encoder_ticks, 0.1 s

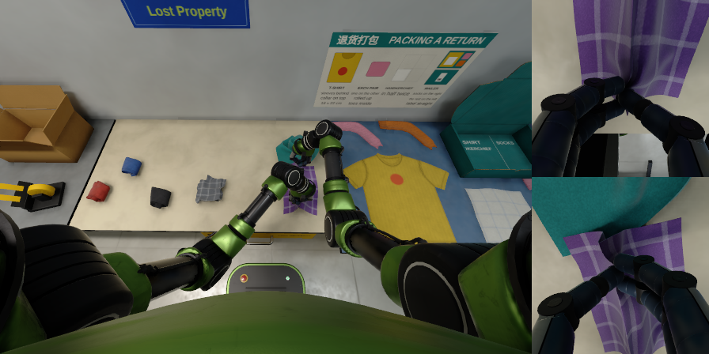R joints 0 20 76 40 -89 96, 602 -153 880, 3 0 -100, -10 -100 0, 0, tips 0 -5 145, 12 3 147, -12 3 146. L joints -40 9 90 32 -75 122, 420 -135 880, 3 0 -100, -10 -100 0, 0, tips 0 7 145, 12 -5 147, -12 -2 146. Torso joints 708. Base. Head 0 62. Camera 98 -1 1694, 47 0 -88, 0 -100 0
2049,2271,2912,2498,1034,3145,0,0,-5,145,12,3,147,-12,3,146,1590,2153,3073,2412,1194,3439,0,0,7,145,12,-5,147,-12,-2,146,708,0,0,2048,2048,2754

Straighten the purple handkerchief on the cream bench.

2047,2272,2919,2497,1029,3152,0,0,20,130,12,-17,136,-12,-15,136,1591,2150,3085,2408,1188,3440,0,0,-18,130,12,15,136,-12,15,137,708,0,0,2048,2050,2754
